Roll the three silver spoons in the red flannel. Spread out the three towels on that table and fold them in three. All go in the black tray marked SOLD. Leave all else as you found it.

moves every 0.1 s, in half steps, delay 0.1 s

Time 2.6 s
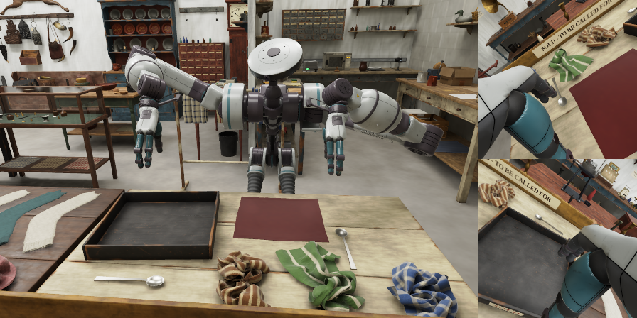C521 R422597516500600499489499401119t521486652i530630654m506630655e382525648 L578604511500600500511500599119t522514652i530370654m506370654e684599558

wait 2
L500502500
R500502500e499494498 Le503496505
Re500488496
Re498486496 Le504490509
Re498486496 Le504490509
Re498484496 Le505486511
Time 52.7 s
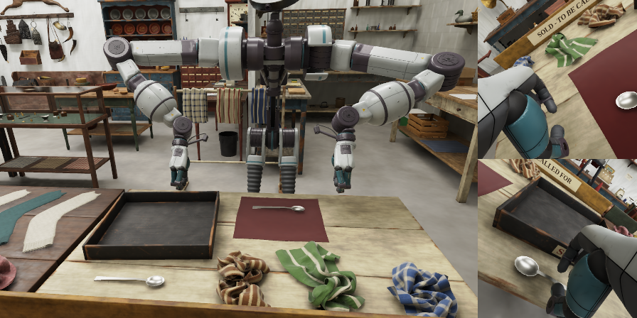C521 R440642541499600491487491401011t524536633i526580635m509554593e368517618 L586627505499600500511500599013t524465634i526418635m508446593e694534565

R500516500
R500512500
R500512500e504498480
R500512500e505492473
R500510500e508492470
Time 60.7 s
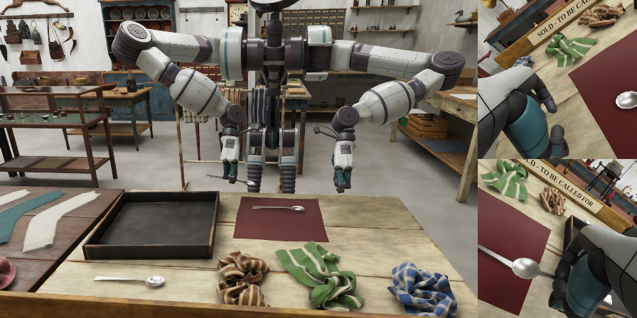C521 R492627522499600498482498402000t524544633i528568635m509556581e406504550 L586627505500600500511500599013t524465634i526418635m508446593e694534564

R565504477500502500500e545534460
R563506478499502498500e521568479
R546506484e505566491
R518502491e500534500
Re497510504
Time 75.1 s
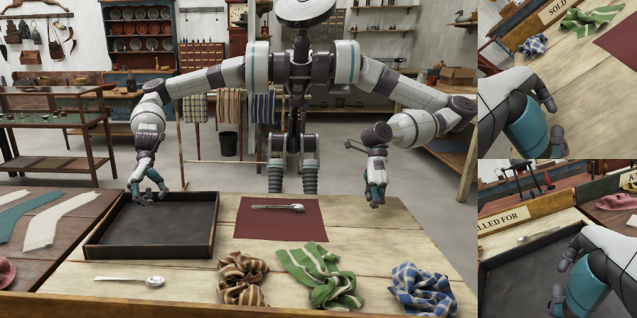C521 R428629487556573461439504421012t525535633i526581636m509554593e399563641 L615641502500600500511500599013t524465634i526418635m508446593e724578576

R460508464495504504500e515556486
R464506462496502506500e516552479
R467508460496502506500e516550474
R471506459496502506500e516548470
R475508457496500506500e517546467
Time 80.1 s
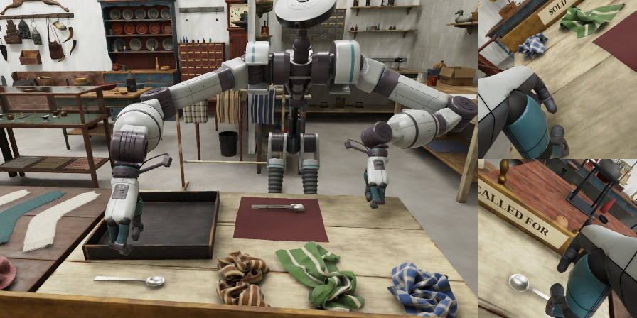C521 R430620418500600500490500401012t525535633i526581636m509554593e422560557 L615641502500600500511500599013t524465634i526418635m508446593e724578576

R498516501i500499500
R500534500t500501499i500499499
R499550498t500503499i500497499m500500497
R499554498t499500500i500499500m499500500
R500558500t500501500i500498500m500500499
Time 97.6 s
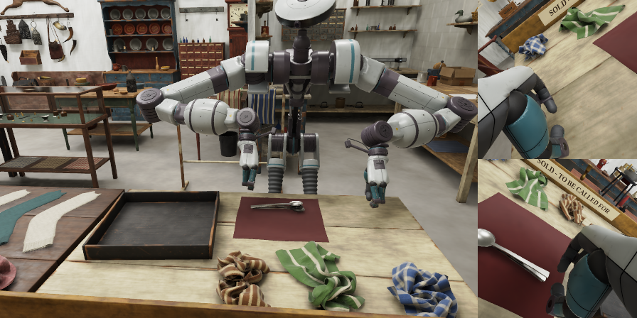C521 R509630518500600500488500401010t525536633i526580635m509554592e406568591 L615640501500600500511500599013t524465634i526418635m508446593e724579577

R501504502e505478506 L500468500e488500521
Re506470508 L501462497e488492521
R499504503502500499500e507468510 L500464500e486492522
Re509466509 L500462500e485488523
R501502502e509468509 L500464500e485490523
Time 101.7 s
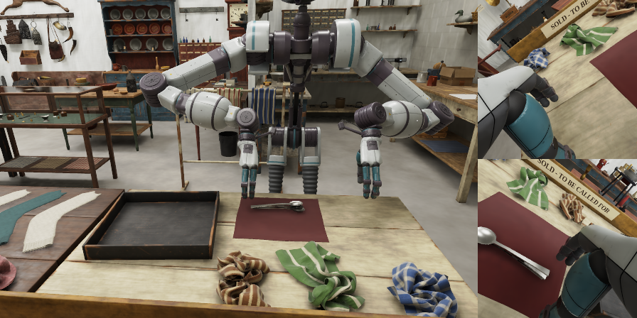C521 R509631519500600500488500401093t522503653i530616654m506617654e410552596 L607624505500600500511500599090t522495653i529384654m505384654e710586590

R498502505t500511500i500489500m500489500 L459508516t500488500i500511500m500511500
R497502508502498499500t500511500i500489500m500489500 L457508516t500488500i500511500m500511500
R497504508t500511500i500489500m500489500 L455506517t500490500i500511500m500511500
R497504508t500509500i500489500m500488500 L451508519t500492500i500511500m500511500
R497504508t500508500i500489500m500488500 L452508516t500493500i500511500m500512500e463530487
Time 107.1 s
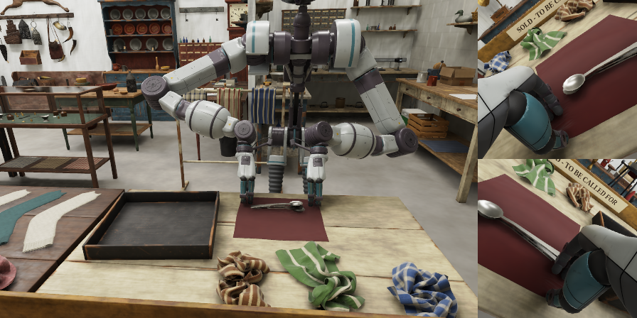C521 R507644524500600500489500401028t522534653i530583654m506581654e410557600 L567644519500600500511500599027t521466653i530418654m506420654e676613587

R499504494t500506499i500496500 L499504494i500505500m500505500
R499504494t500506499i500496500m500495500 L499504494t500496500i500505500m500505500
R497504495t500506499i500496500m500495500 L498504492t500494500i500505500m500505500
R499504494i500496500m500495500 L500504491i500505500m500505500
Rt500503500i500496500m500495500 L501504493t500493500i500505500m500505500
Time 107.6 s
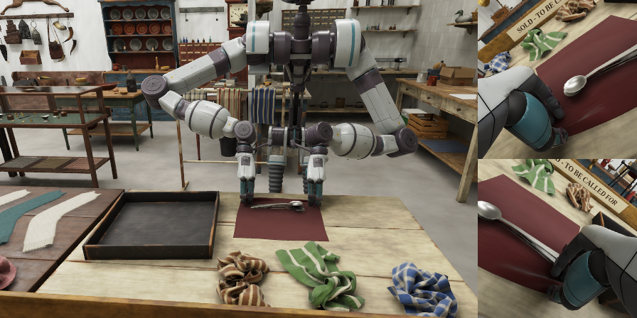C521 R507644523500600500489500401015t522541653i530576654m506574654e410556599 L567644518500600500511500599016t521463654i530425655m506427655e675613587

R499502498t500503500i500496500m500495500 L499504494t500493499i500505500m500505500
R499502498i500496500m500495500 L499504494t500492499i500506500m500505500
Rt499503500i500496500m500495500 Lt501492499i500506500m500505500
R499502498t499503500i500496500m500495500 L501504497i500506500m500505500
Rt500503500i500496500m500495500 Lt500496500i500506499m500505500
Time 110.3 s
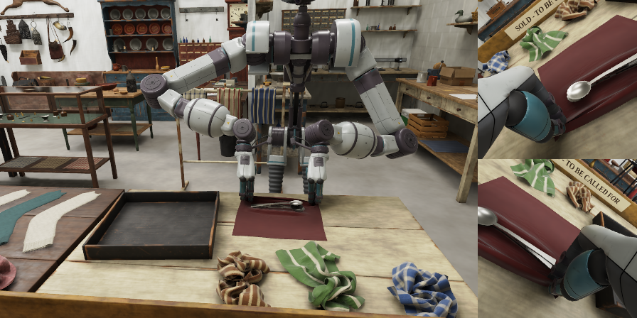C521 R507641521501600505489505401000t522547655i531565656m505560654e410554598 L566642516501600505510495599000t521450653i529438655m506440655e673613583

R497486490515500499500 L499484489514500497500
R499488489517500498500 L499488489517500498500
R498490487519500498500 L498490487520500499500
R499490485521500498500 L499488485521500498500
R498490483521500498500 L498490483521500498500e477492462
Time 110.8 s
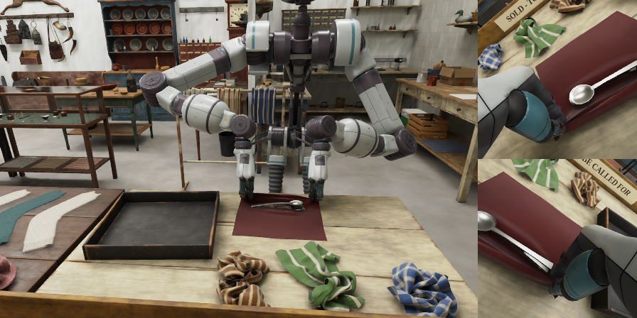C521 R506638520502598517490518402000t522547655i531565656m505560654e411551593 L566638514502598517510483598000t521450653i529438655m506440654e669612577

R498490483521500498500e509486469 L498490483521500497500
R497492486519500498500e509486473 L498494487519500498500
R499492489514500497500 L497494490515500499500
L500498496
R500500500503500501500
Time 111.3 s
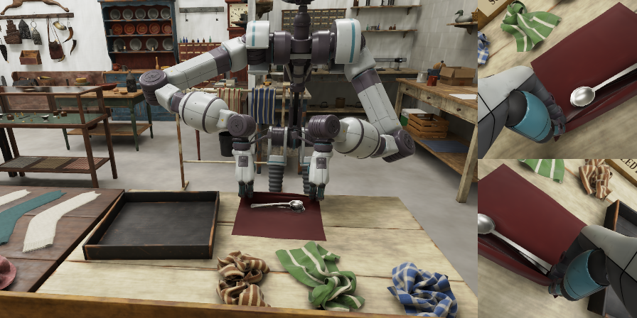C521 R506635516504593536490537407000t522547655i531565656m505560654e413548586 L566635511504593536510463593000t521450653i529438655m506440654e663610569

hold
R500500500
hold
hold
hold
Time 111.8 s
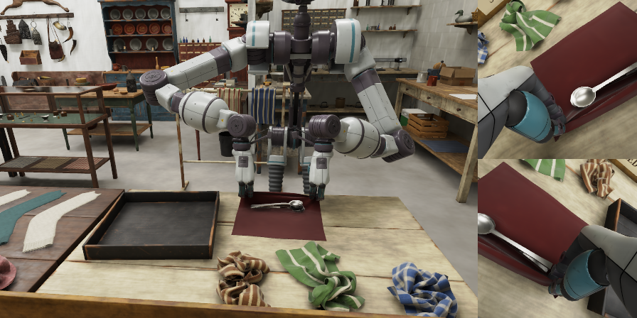C521 R506635516504593538490538408000t522547655i531565656m505560654e413548585 L566635511504593537510463592000t521450653i529438655m506440654e663610569

R498498496504500500500 L500498496506500499500
R498498492511500499500 L500496491511500499500
R497498486514500497500 L500496487514500497500
R497500484517500498500 L499498485516500497500
R497498484517500498500 L497496484517500498500e490484465
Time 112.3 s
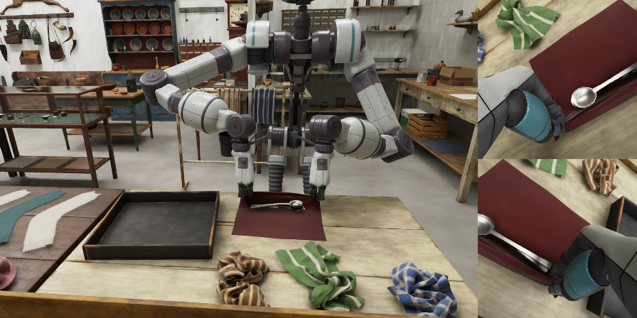C521 R506634515505590543491544411000t522547655i531565656m505560654e415548583 L566635510505590543510457590000t521450653i529438655m506440654e660610566

R499498485517500498500 L499496485518500500500e502472454
R499498485517500498500 L501496484517498498500e501470457
R497498484517500498500 L500498482517498498500e496474464
R498500483517500498500 L498500483517500498500e493478468
R497506486517500498500 L499504485515500499500e495480471
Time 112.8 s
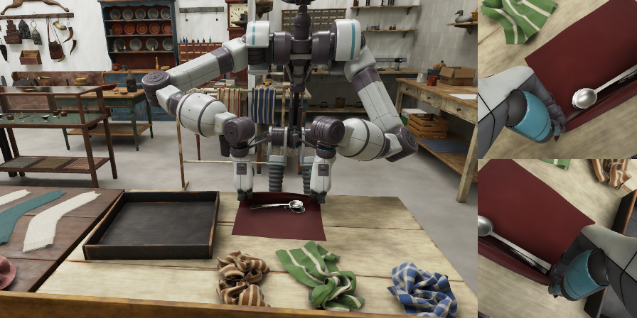C521 R505633512506583556491556418000t522547655i531565656m505560654e418549576 L566633506506583556508444582000t521450653i529438655m506440654e658604556

R498506483515500499500m501496498 L498506483515500499500e493480472
R498504481513500500500 L500506482515500499500e493478472
R498508483513500500500 L500506482515500499500e491480473
R498508483515500499500 L498506483513500498500e492480475
R497508484513500498500 L499506485513500498500e493480477
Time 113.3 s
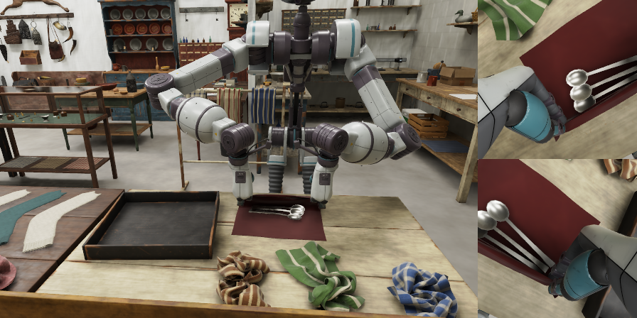C521 R505634507507572569492569428000t522547655i531565656m506560654e424550569 L565634502507572569508431572000t521450653i529438655m506440654e656598548

R497508486511500499500 L499506485511500499500e494480478
R497508490509500500500 L499506489509500500500e498482481
R500504491508500498500 L498504492506500499500e498484483
L500502496504500500500e499490489
hold
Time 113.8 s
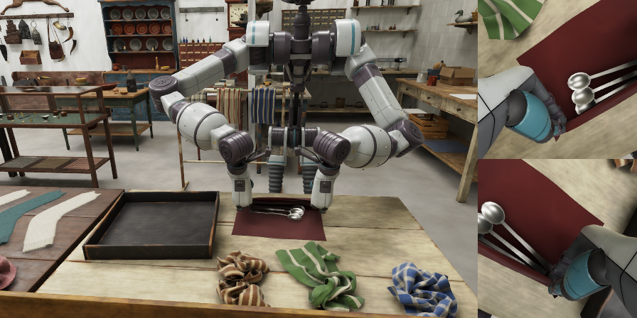C521 R504636504508565575493576435000t522547655i531565656m506560654e428552564 L565636499508565575507424565000t521450653i529438655m506440654e654593542

hold
hold
hold
R500502496
R498504492
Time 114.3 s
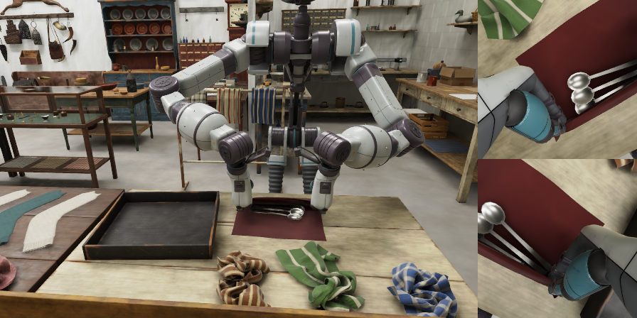C521 R504636504509564576493577436000t522547655i531565656m506560654e428552564 L565636499508564576507423564000t521450653i529438655m506440654e654593542

R498504487
R497506486
R497506486
R497506486
R497504486
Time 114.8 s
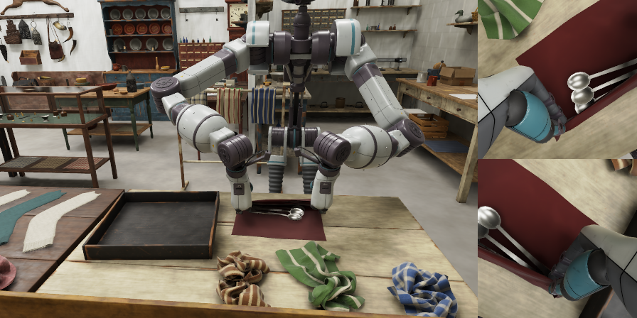C521 R504637501509564576493577436000t522547655i531565656m506560654e430553563 L565636499508564576507423564000t521450653i529438655m506440654e654593542

R496504487
R497504488
R497504490
L502500499
hold
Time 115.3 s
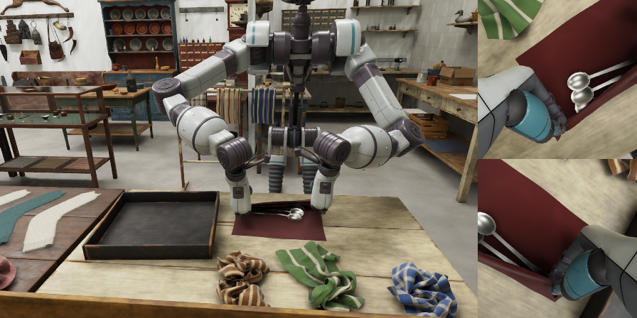C521 R503638497509564576493577436000t522547655i531565656m506560654e432553561 L565636499508564576507423564000t521450653i529438655m506440654e654593542

hold
hold
Rt501514495i499493497m500501499
Rt499490500i499516502m499523503
Rt499463500i499539501m500546502
Rt500454499i499547500m500548501
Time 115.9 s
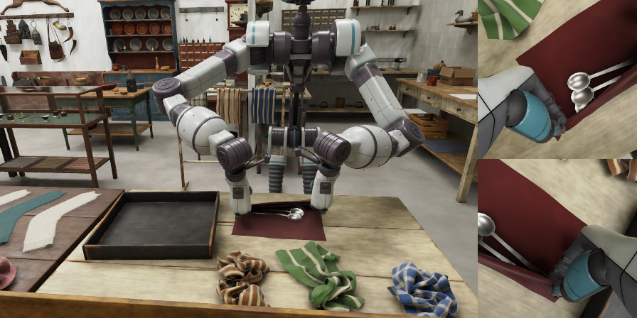C521 R503638497509564576493577436005t521545654i530568656m505571656e432553561 L565636499508564576507423564000t521450653i529438655m506440654e654593542

Rt500462498m501531498
Ri500525496m501525499
Ri500522497m501522499
Rt500498500i500523497m501526499
Ri500524496m501530498
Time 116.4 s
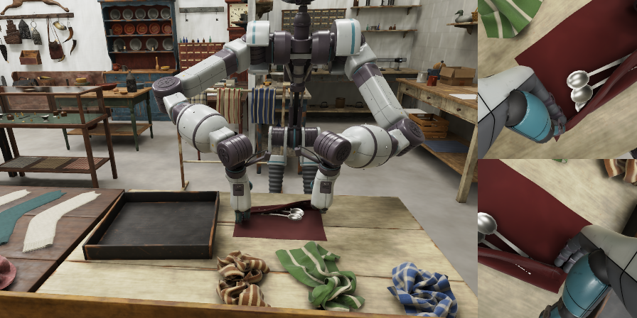C521 R503636498508565575493576435081t521501653i529604655m506600654e432553561 L565636499508564576507424564000t521450653i529438655m506440654e655593542

Ri501525495m500531497
Ri501526495m500531497
Ri501525496m500531497
Ri501525496m500530497
Ri502525496m500530496
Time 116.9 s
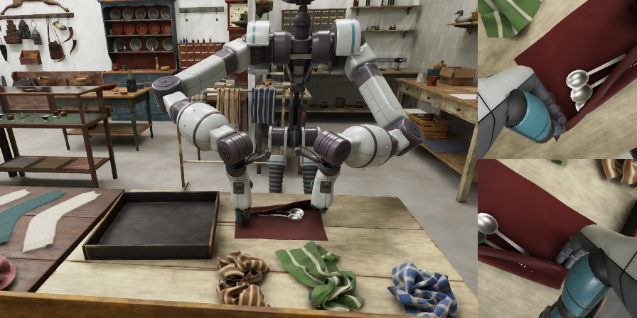C521 R504635498508566574493575434090t521500653i529610654m506610654e431552561 L565636500508565576507424564000t521450653i529438655m506440654e654593542

Ri502525495m500530496
Ri502526495m500530496
Ri502526495
Ri502527495m499530497
Ri502528494m499530497
hold
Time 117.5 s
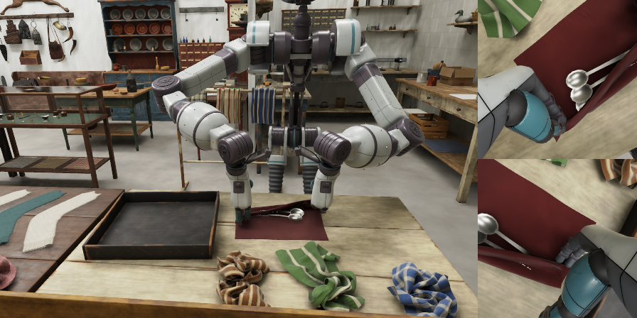C521 R504635497508567574493574434093t521500653i529612655m506614654e431552561 L565636500508565576507424564000t521450653i529438655m506440654e654593542

Ri502529493m499530497
Ri503529492m499530496
Ri503530492
hold
R496530497i503530491m499530496
R496528495506500499500i503531491
R495524489502500499500
R493518486497500499500e499498498
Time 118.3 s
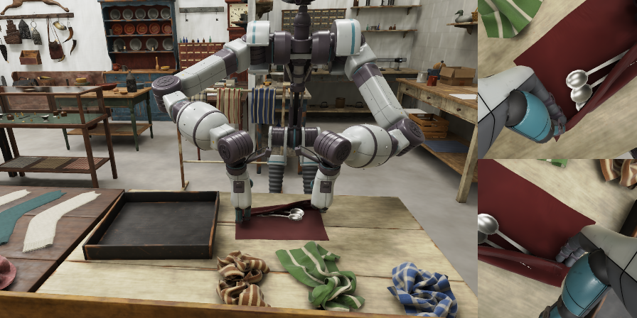C521 R504634497508567574493574433095t521500653i530615655m506616654e431552561 L565635499508565576507424564000t521450653i529438655m506440654e655593542

R493514486494500501500m500527497
R492508484492500502500i501524492m500523497
R492504484489500501500i500520494m500518498 L497502495
R495500485487500500500i499512496m500512498
R497496488487500502500i499502499m500505499
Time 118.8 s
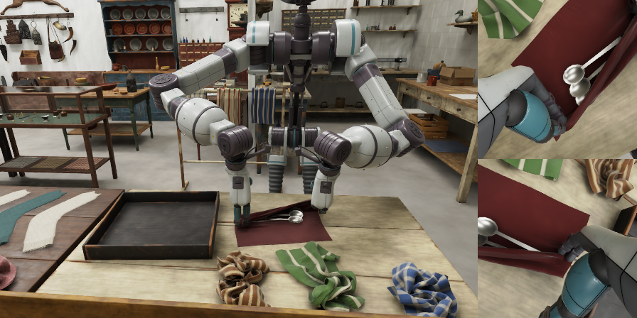C521 R503633493507574567492567427111t521500653i532633651m506631654e428549563 L565635499508565576507424564000t521450653i529438655m506440654e655593542

R497492493487500502500i499493502m500498500
R502488499485500501500i499481506m500488502
R505490506482500500500i499480505m500482502
R511492513480500501500i499484504m500483501
R514492515480500501500i500492501
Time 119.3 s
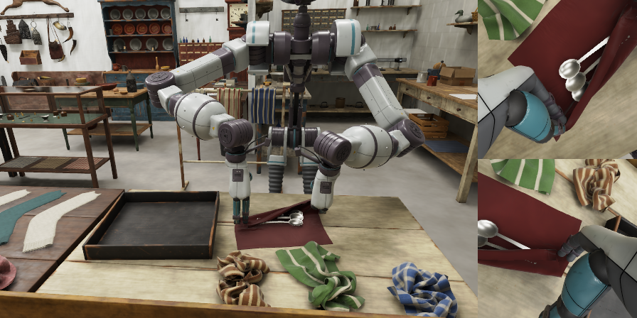C521 R502630491506584553491554416105t521500653i530624653m506627654e424547567 L565635498508565576507424564000t521450653i529438655m506440654e655593542

R518492518479500502500m500495500
R523494520477500502500e485496520
R527494524477500502500e486498518
R527494524477500502500e489502519
R528496526477500502500
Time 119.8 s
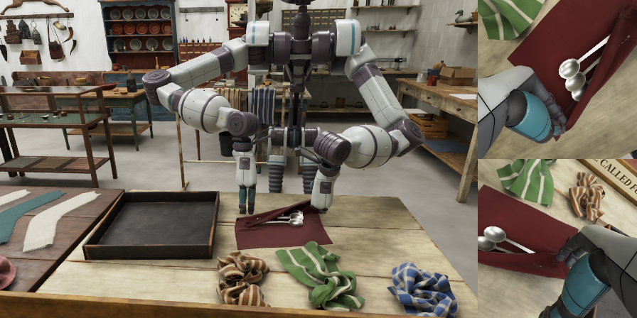C521 R508627495504594534490534407096t521500653i530616654m506616654e420547573 L565635498508565576507424564000t521450653i529438655m506440654e654593542

R529492524479500502500
R528498526481500502500
R524498522481500502500
R520498519483500502500
R517498516487500500500
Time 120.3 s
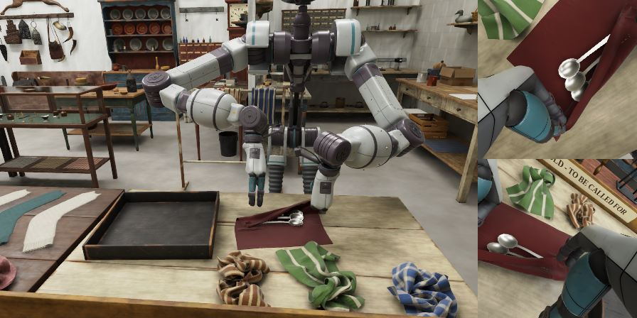C521 R515625500501599514489514402096t521500653i530616654m506616654e418549577 L565636498508564576507424564000t521450653i529438655m506440654e654593542

R512500512491500500500
hold
hold
hold
R500500500
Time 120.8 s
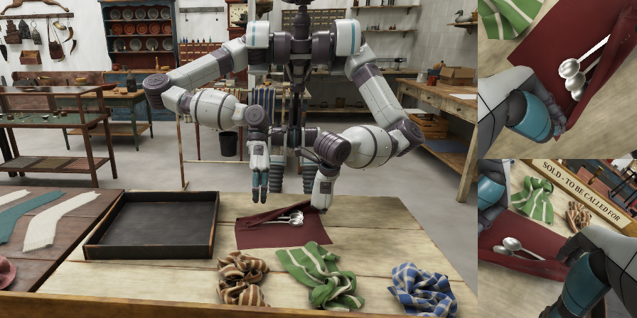C521 R518625502501600507489507401096t521500653i530616654m506616654e418551578 L565636498508564576507424564000t521450653i529438655m506440654e654593542

R503502496500498500500
R509506491498496501500
R515512486497494499500
R519514484496492500500
R522514481496490500500
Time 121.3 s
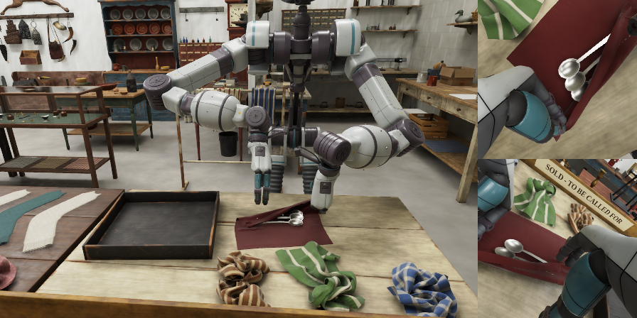C521 R519626500501600506492506401096t521500653i530616654m506616654e419552577 L565636499508564576507424564000t521450653i529438655m506440654e654593542

R523514480496490500500e514506482
R522514481496490500500e514504482
R523516482496492500500e514508487
R522518485496494500500e513512489
R517518489496494500500
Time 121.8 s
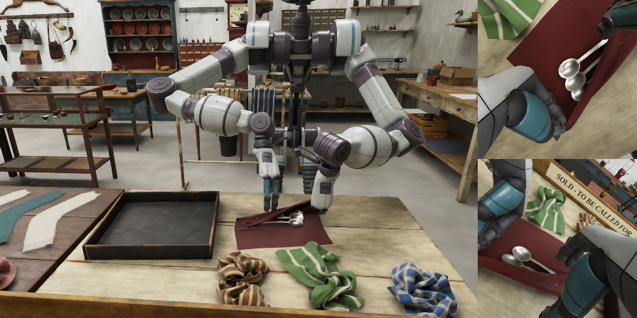C521 R525630495500600502501502400096t521500653i530616654m506616654e423554572 L565636499508564576507423564000t521450653i529438655m506440654e654593542

R515518495
R514518497
R513520498
R512522501
R510522502
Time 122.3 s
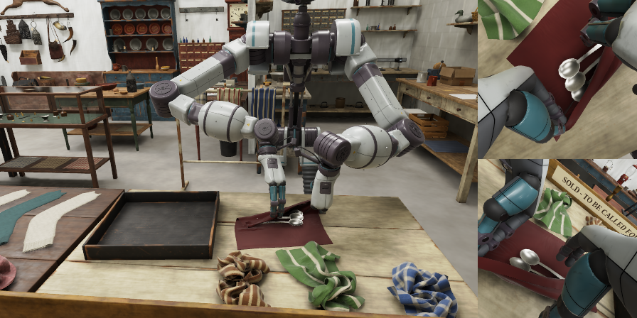C521 R530635493500600500503500400096t521500653i530616654m506616654e427558570 L565636499508564576507424564000t521450653i529438655m506440654e654593542

R509524500
R509524500
R507522501
R505518502
R505516502e505504496
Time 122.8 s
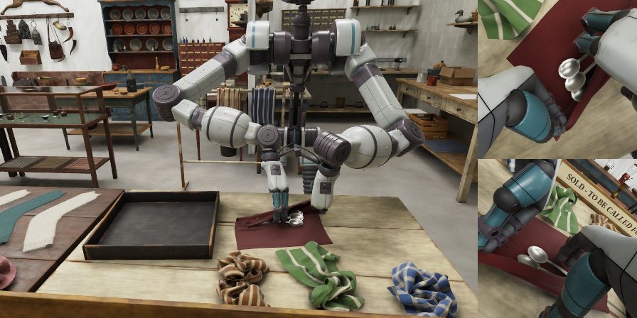C521 R532641493500600500503500400096t521500653i530616654m506616654e429562570 L565636499508564576507423564000t521450653i529438655m506440654e654593542

R504510500
hold
hold
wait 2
R500502500t500503500i500495500m500496500
Rt500506500i500491500m500493500
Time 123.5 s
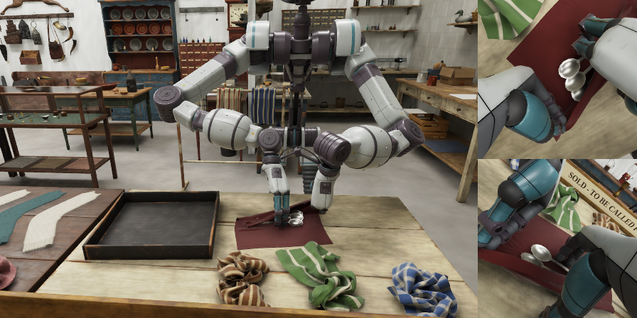C521 R533643493500600500503500400096t521500653i530616654m506616654e430563569 L565636499508564576507423564000t521450653i529438655m506440654e654593542

Rt500510500i500489500m500490500
Rt500511500i500489500m500489500
Rt500511500i500489500m500489500
Rt500510500i500488500m500489500
Rt500510500i500501500m500489500
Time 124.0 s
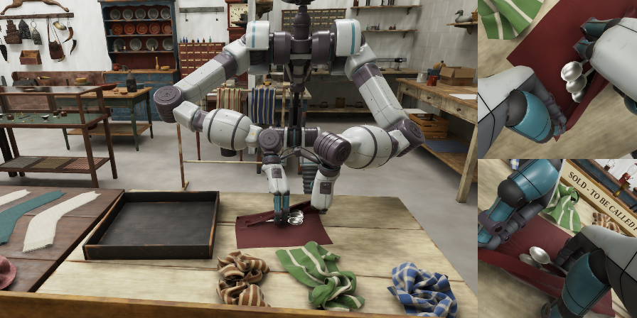C521 R533643493500600500503500400073t521511653i530604654m506604654e430563569 L565636499508564576507423564000t521450653i529438655m506440654e654593542

Rt500509500i500504500m500489500
Rt500509500m500489500
Rt500509500m500501500
Rt500505500i500499500m500500499
Rt500501499i500495500m500498499
